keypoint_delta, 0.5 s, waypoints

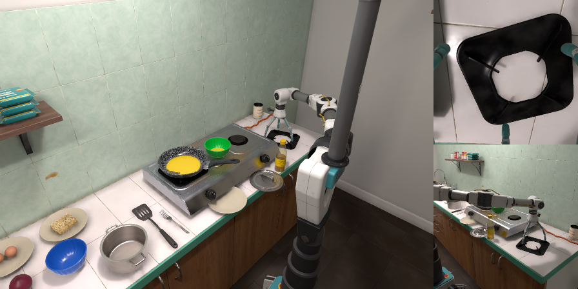R 402 998 1680, 3 100 1, 95 -3 33, 175, tips 0 -104 195, 90 52 195, -90 52 195. Base. Camera 1040, -1 54 84, 100 1 0

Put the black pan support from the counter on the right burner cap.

R501524501497498500497501500t500500499i500500500m501500499 B500500500
